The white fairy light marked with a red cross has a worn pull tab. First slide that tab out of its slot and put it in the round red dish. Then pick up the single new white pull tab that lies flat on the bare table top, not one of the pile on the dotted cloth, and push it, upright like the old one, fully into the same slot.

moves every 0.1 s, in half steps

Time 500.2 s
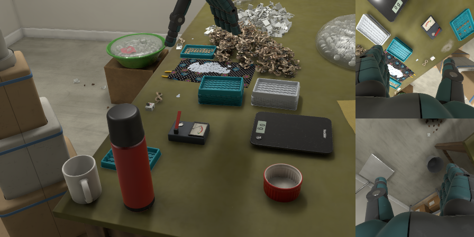C534 R366611350500600500588500547157t500404681i543593684m514593684r486593684l457593684e322543421 L509597504500600500412500453156t500597680i543407683m514407683r486407683l457407683e472533579

R497496503 L495496502t500499500i500501500m500501500r500501500l500501500
L492500503t500494500i500506500m500506500r500506500l500506500
L484506506501498498500t500488500i500512500m500512500r500512500l500512500
L472518510502498496500t500488500i500512500m500512500r500512500l500512500
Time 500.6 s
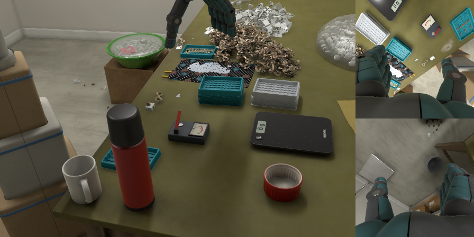C534 R366611350500600500588500547157t500404681i543593684m514593684r486593684l457593684e322543421 L507598504501600500412501452147t500589681i543415684m514415684r486415684l457415684e471534580

L458532512502498494500t500490500i500511500m500511500r500511500l500511500
L448540515503496493500t500490499i500511500m500511500r500511500l500511500
L445540516503496493500t500490499i500511500m500511500r500511500l500511500
L446542514505496493500t500490500i500511500m500511500r500511500l500511500
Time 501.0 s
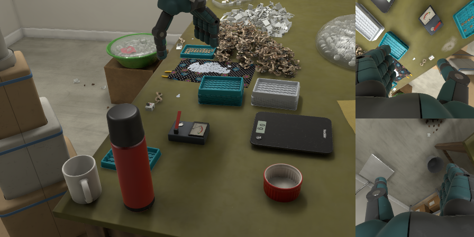C534 R366611351500600500588500547157t500404681i543593684m514593684r486593684l457593684e322543421 L496608507506600503413506450122t500577681i543429684m514429684r486429684l457429684e465543583

L446542514505496493500t500489500i500511500m500511500r500511500l500511500
L446542514505496493500t500489500i500511500m500511500r500511500l500511500
L445542516503496493500t500489500i500511500m500511500r500511500l500511500
L445542516503496493500t500489500i500511500m500511500r500511500l500511500
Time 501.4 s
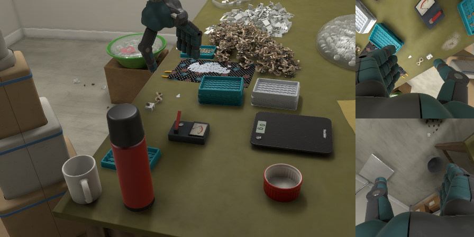C534 R366611350500600500588500547157t500404681i543593684m514593684r486593684l457593684e322543421 L485618510511599507416513448098t500566681i543442684m514442684r486442684l457442684e452556585

L445542516505496493500t500489500i500511500m500511500r500511500l500511500
L446544514504496495500t500489500i500512500m500512500r500512500l500512500
L446544514504496495500t500489500i500512500m500512500r500512500l500512500
L451542514503496493500t500489500i500512500m500512500r500512500l500512500
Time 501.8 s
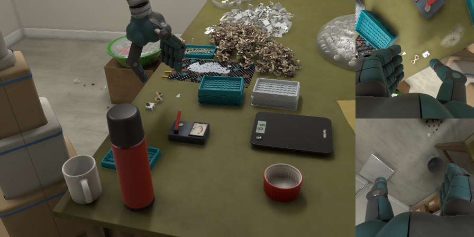C534 R366611350500600500588500547157t500404681i543593684m514593684r486593684l457593684e322543421 L475628513514599510417517446076t500556681i543454684m514454684r486454684l457454684e435568584

L458540512503496493500t500489500i500513500m500513500r500513500l500513500
L468536508504496495500t500488500i500513500m500513500r500513500l500513500
L479532504t500488499i500513499m500513499r500513499l500513499
L488530503t500488499i500513499m500513499r500513499l500513499
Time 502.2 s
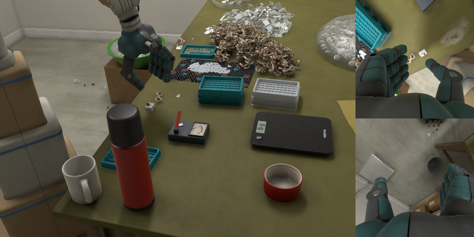C534 R366611350500600500588500547157t500404681i543593684m514593684r486593684l457593684e322543421 L468637514517598513420521445045t500543681i543472684m514472684r486472684l457472684e420575581

L494532504t500487500i500512500m500512500r500512500l500512500
L497528503t500488500i500505500m500505500r500505500l500505500
L497522501t500488500i500504500m500504500r500504500l500504500
L496514500t500488500
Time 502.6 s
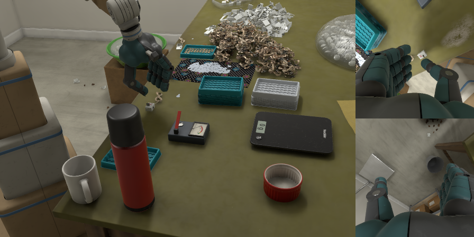C534 R366611351500600500588500547157t500404681i543593684m514593684r486593684l457593684e322543421 L468644515517598513420521445024t500530681i543480683m514480683r486480683l457480683e417576580

Lt500497499
Lt500490496i500506498m500506498r500506498l500506498
Lt500495500i500501500m500501500r500501500l500501500
Lt500494499i500501500m500501500r500501500l500501500
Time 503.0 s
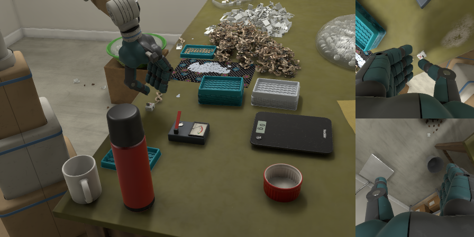C534 R366611350500600500588500547157t500404681i543593684m514593684r486593684l457593684e322543421 L468644514517598512420521445013t500522679i543483683m514483683r486483683l457483683e416576580

Lt500488496i500504499m500504499r500504499l500504499
Lt500499501i500498501m500498501r500498501l500498501
L497494503t500498500i500501500m500501500r500501500l500501500
Lt500504503i500497501m500497501r500497501l500497501
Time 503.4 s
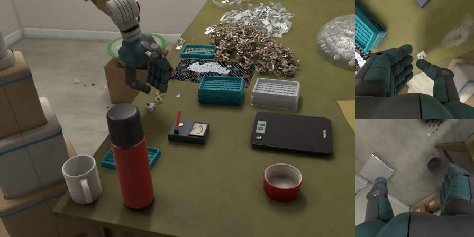C534 R366611350500600500588500547157t500404681i543593684m514593684r486593684l457593684e322543421 L468644515517598512420521445009t500518679i543484683m514484683r486484683l457484683e416576580

Lt500503502
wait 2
L494502498
L491510496
L483522493
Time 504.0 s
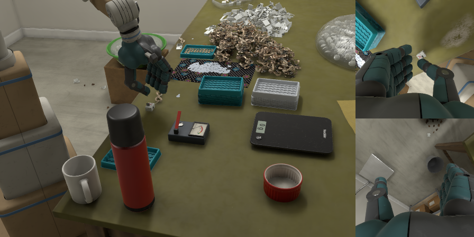C534 R366611350500600500588500547157t500404681i543593684m514593684r486593684l457593684e322543421 L467645514517598513420521445013t500521680i543482683m514482683r486482683l457482683e415577579

L479532489
L482532490
L487528494
L493522497
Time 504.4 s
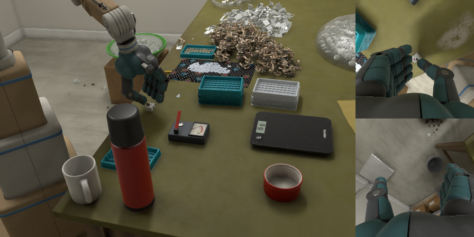C534 R366611350500600500588500547157t500404681i543593684m514593684r486593684l457593684e322543421 L464653512517598513420521445013t500521680i543482683m514482683r486482683l457482683e410579575

L497514501
L497506501
hold
hold
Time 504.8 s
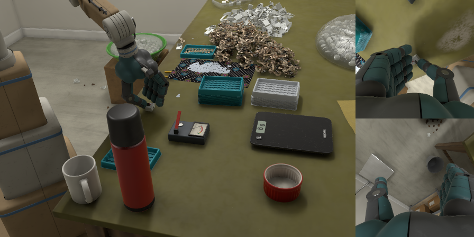C534 R366611350500600500588500547157t500404681i543593684m514593684r486593684l457593684e322543421 L464655512517598512420521445013t500521680i543482683m514482683r486482683l457482683e409579575

hold
L500498500
L500502500
L500502500
L498502499
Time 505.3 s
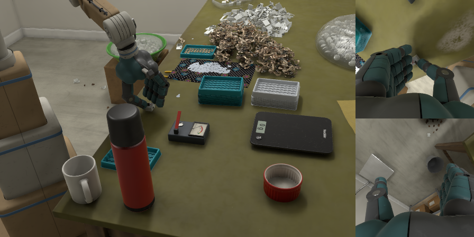C534 R366611350500600500588500547157t500404681i543593684m514593684r486593684l457593684e322543421 L464656512517598513420521444013t500521680i543482683m514482683r486482683l457482683e409579575

L498502499
L497504501
L497502501
L497502501
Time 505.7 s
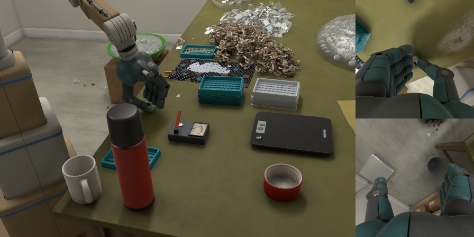C534 R366611350500600500588500547157t500404681i543593684m514593684r486593684l457593684e322543421 L464657512517598512420521444013t500521680i543482683m514482683r486482683l457482683e409580574

L497502501
L497502501
L499502502
L499502502
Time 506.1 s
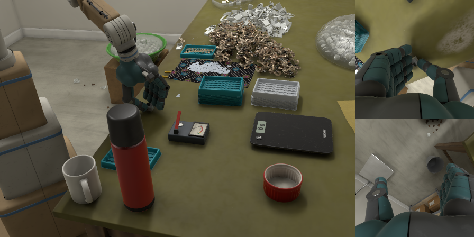C534 R366611350500600500588500547157t500404681i543593684m514593684r486593684l457593684e322543421 L464658512517598512420521444013t500521680i543482683m514482683r486482683l457482683e409580574

L497496501
hold
L499498502
hold
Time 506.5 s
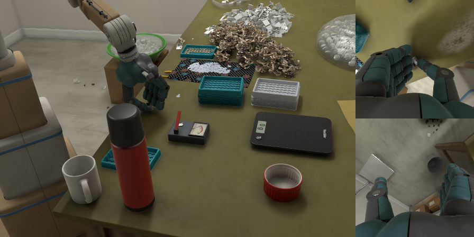C534 R366611350500600500588500547157t500404681i543593684m514593684r486593684l457593684e322543421 L464659512517598512420521444013t500521680i543482683m514482683r486482683l457482683e409580574

hold
hold
Lt500499500
Lt500495500i500505500m500505500r500505500l500505500
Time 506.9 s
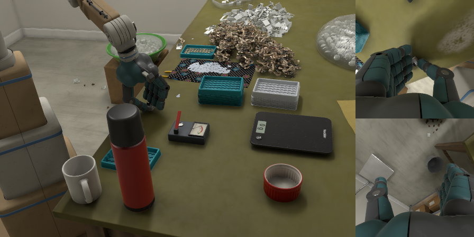C534 R366611350500600500588500547157t500404681i543593684m514593684r486593684l457593684e322543421 L464659512517598513420521444013t500521680i543482683m514482683r486482683l457482683e409580574

hold
Lt500498500i500505500m500505500r500505500l500505500
Lt500501500i500505500m500505500r500505500l500505500
L499498502i500505500m500505500r500505500l500505500
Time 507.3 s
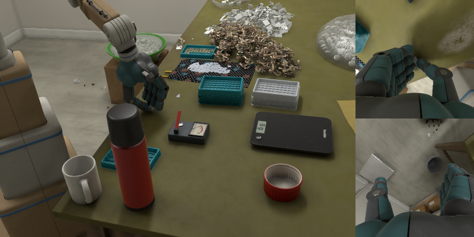C534 R366611350500600500588500547157t500404681i543593684m514593684r486593684l457593684e322543421 L464658512518598513420522445005t500519681i543487684m514487684r486487684l457487684e409580574

Li500505500m500505500r500505500l500505500
Lt500493497i500502499m500502499r500502499l500502499
Lt500482493i500505497m500505497r500505497l500505497
Lt500474488i500508496m500508496r500508496l500508496
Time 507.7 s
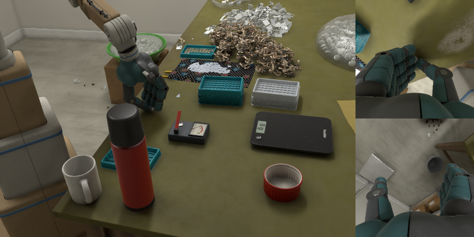C534 R366611350500600500588500547157t500404681i543593684m514593684r486593684l457593684e322543421 L464658512518598513420522445000t500517680i543491683m514491683r486491683l457491683e409580574

Lt500477489i500508496m500508496r500508496l500508496
L497498501t500482491i500507497m500507497r500508497l500507497
hold
Lt500486493i500506498m500506498r500507497l500506498
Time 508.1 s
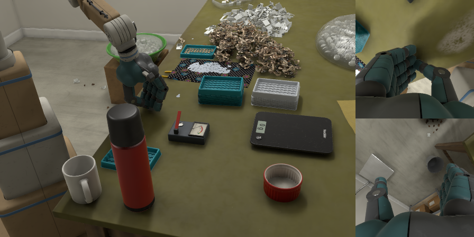C534 R366611350500600500588500547157t500404681i543593684m514593684r486593684l457593684e322543421 L464658512517598512420521444000t500509677i543494682m514493682r486493682l457494682e409580574

Lt500491496i500504499m500504499r500505499l500504499
Lt500489495r500505498
L499498502t500487494i500506498m500506498r500507498l500506498
Lt500484492i500507497m500507497r500508496l500507497
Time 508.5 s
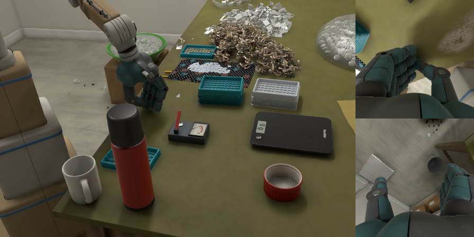C534 R366611350500600500588500547157t500404681i543593684m514593684r486593684l457593684e322543421 L464658512517598512420521445000t500509677i543493682m514493682r486493682l457493682e409580574

Lt500483491
Lt500482491i500508497m500508497r500509496l500508497
hold
hold
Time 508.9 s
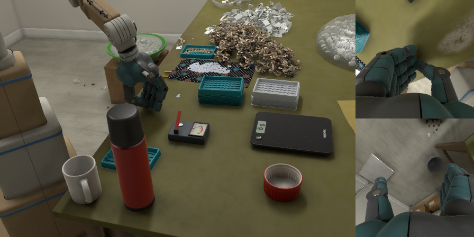C534 R366611350500600500588500547157t500404681i543593684m514593684r486593684l457593684e322543421 L464658512517598512420521444000t500509677i543494682m514494682r486494682l457494682e409580574

Lt500487494i500505498m500505498r500506497l500505498
Lt500496498i500501499m500501499r500502499l500501499
L497498501t500501500i500499500m500499500r500499500l500499500
Lt500501500i500499500m500499500r500499500l500499500
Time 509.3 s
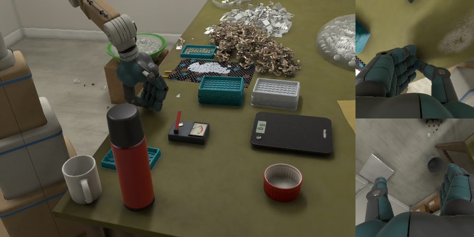C534 R366611350500600500588500547157t500404681i543593684m514593684r486593684l457593684e322543421 L464658512517598512420521444000t500509677i543493682m514493682r486493682l457493682e409580574

Lt500502500i500498500m500498500r500498500l500498500
hold
hold
L499496502
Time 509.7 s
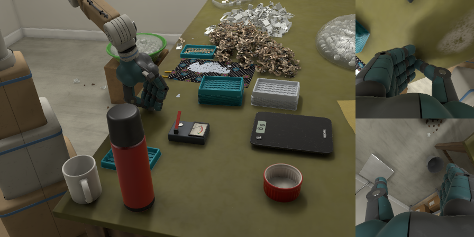C534 R366611350500600500588500547157t500404681i543593684m514593684r486593684l457593684e322543421 L464658512517598512420521444000t500511678i543491682m514491682r486491682l457491682e409580574

hold
hold
hold
L497496501
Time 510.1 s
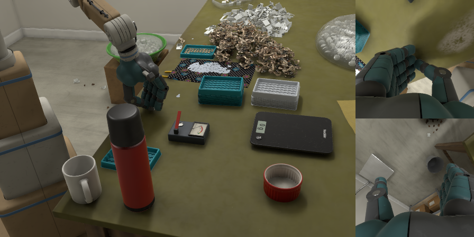C534 R366611350500600500588500547157t500404681i543593684m514593684r486593684l457593684e322543421 L464658512517598512420521444000t500512678i543491682m514491682r486491682l457491682e409580574

L497494501
L498492499t500501499r500500499
L498490499
L499486502
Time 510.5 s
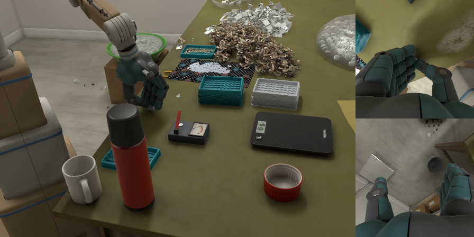C534 R366611350500600500588500547157t500404681i543593684m514593684r486593684l457593684e322543421 L464657512517598512420521444000t500512677i543491682m514491682r486491682l457491682e409579574

L499482502
L499482502497500501500t500500501i500498500m500498500r500498500l500498500
L501486503496498505500t500502503i500497501m500497501r500497501l500497501
L504490506494498508500t500503503i500496501m500496501r500496501l500496501
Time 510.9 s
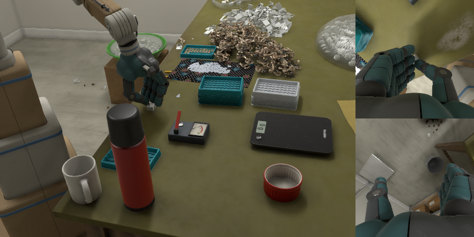C534 R366611350500600500588500547157t500404681i543593684m514593684r486593684l457593684e322543421 L464654512515598510420518443000t500513678i543489683m514489683r486489683l457489683e411579576

L505492504492498508500t500503502
L505492504492496508500
L503492503494496508500t500502501
L504494506494496508500
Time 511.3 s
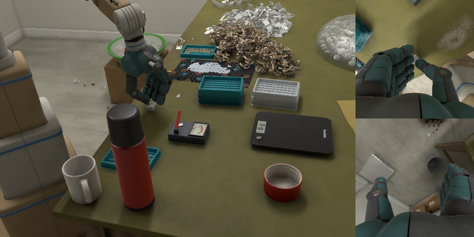C534 R366611351500600500588500547157t500404681i543593684m514593684r486593684l457593684e322543421 L465653513509599506420511441002t500515680i543487683m514487683r486487683l457487683e417576580

L504494506492496508500
L502494505494498508500
L501494503495498507500
hold
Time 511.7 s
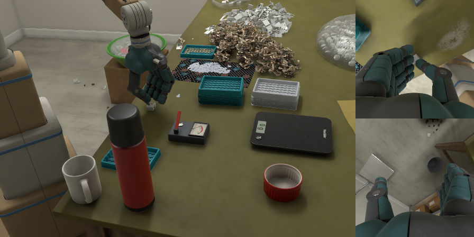C534 R366611351500600500588500547157t500404681i543593684m514593684r486593684l457593684e322543421 L467653513503600502421504439003t500516680i543487683m514487683r486487683l457487683e422573583

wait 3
L497496501
hold
hold
L496496500500502500500
L496498500500506500500
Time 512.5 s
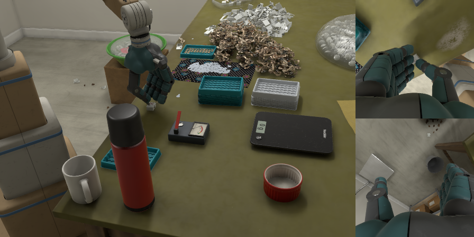C534 R366611350500600500588500547157t500404681i543593684m514593684r486593684l457593684e322543421 L466653513503600502421503439003t500516680i543487683m514487683r486487683l457487683e422573584

L494498499500506500500
L494498499500506500500
L494498499500506500500
L494498499500506500500
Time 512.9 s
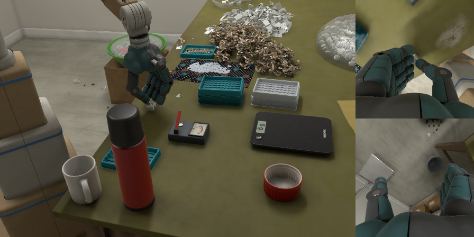C534 R366611350500600500588500547157t500404681i543593684m514593684r486593684l457593684e322543421 L465653513503600502418503443003t500516680i543487683m514487683r486487683l457487683e422573583

L494500499
L494502499500502500500
L496504498
L498506499
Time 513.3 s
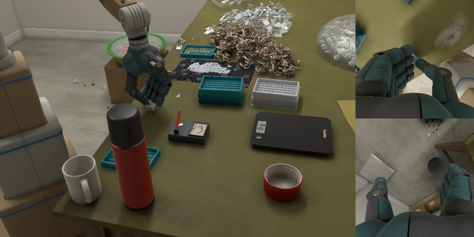C534 R366611350500600500588500547157t500404681i543593684m514593684r486593684l457593684e322543421 L465654513503600502417503445003t500516680i543487683m514487683r486487683l457487683e421574583

L497506501
L497506501
L497506501
L497506501
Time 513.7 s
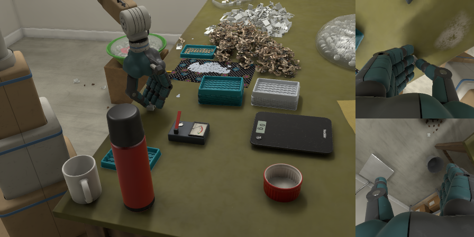C534 R366611350500600500588500547157t500404681i543593684m514593684r486593684l457593684e322543421 L465656513503600502417503445003t500516680i543487683m514487683r486487683l457487683e420575582

hold
hold
hold
hold
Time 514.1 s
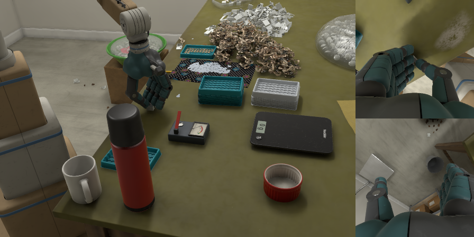C534 R366611350500600500588500547157t500404681i543593684m514593684r486593684l457593684e322543421 L465657513503600502417503445003t500516680i543487683m514487683r486487683l457487683e420575582

hold
hold
Lt500498500i500502500m500502500r500502500l500502500
Lt500496500i500504500m500504500r500504500l500504500
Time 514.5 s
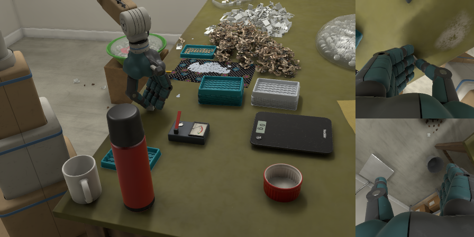C534 R366611350500600500588500547157t500404681i543593684m514593684r486593684l457593684e322543421 L465657513503600502417503445002t500515680i543488683m514488683r486488683l457488683e420575582

hold
Lt500496500i500504500m500504500r500504500l500504500
Lt500495498i500502499m500502499r500502499l500502499
Lt500486494i500505498m500505498r500505498l500505498
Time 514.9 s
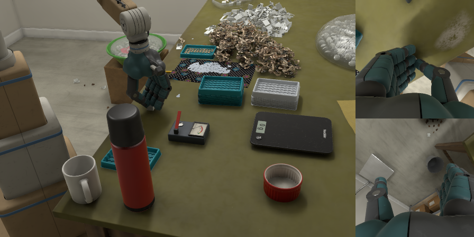C534 R366611350500600500588500547157t500404681i543593684m514593684r486593684l457593684e322543421 L465657513503600502417503445000t500511680i543492683m514492683r486492683l457492683e420575582

Lt500478488i500509496m500509496r500509496l500509496
Lt500478488i500509496m500509496r500510496l500509496
hold
Lt500481490
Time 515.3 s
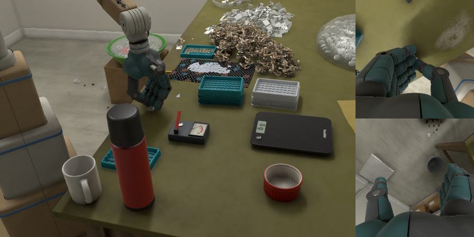C534 R366611350500600500588500547157t500404681i543593684m514593684r486593684l457593684e322543421 L465657513503600502417503445000t500507677i543493682m514493682r486493682l457493682e420575582

Lt500482490
hold
L497494501r500510496
L497492501
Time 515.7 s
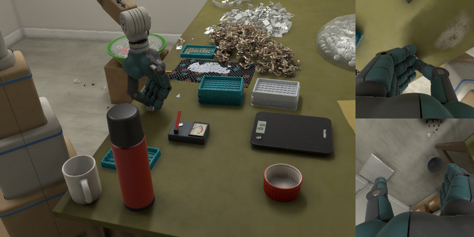C534 R366611350500600500588500547157t500404681i543593684m514593684r486593684l457593684e322543421 L465656513503600502417503445000t500507677i543493682m514493682r486493682l457493682e420575582

L497492501
L497492501
L497490501
L496490500
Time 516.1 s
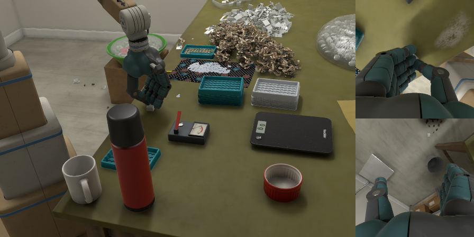C534 R366611350500600500588500547157t500404681i543593684m514593684r486593684l457593684e322543421 L465655513503600502417503445000t500507677i543493682m514493682r486493682l457493682e420574582

L496492500
L497494501
hold
hold
L498482499
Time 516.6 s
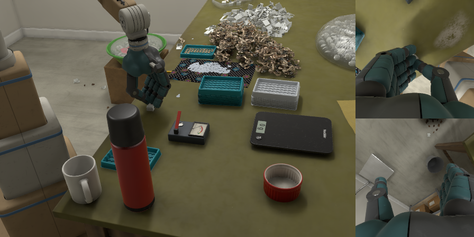C534 R366611350500600500588500547157t500404681i543593684m514593684r486593684l457593684e322543421 L464655513503600502417503445000t500507677i543493682m514493682r486493682l457493682e420574583

L500466496t500483491r500511495
L507442488499502497500
L520426474499504497500
L539428449497508492500
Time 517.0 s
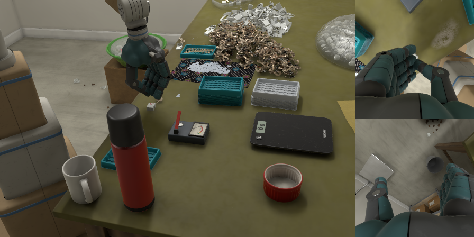C534 R366611351500600500588500547157t500404681i543593684m514593684r486593684l457593684e322543421 L466646511504600501416504446000t500507677i543493682m514493682r486493682l457493682e425572583

L558440431494514484500
L567446420493516482500
L566450417494516484500
L565450419492516483500
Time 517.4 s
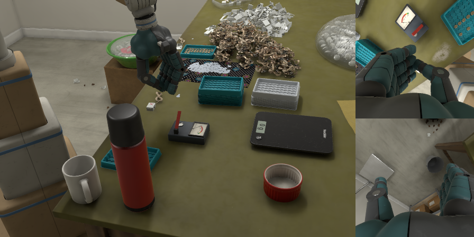C534 R366611350500600500588500547157t500404681i543593684m514593684r486593684l457593684e322543421 L479633495514599496412511454000t500507677i543493682m514493682r486493682l457493682e435572572

L566450422493516482500
L566452422493516482500
L565452419492514483500
L567452420490514483500
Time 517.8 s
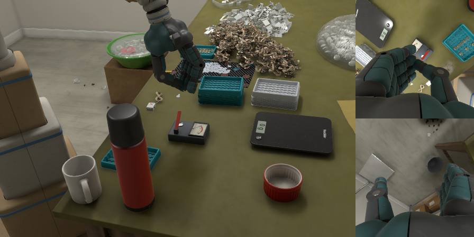C534 R366611350500600500588500547157t500404681i543593684m514593684r486593684l457593684e322543421 L496622475526596488409520465000t500507677i543493682m514493682r486493682l457493682e444570559

L567452420491516481500
L564452421493516482500
L564450421493516482500
L565450419491516481500
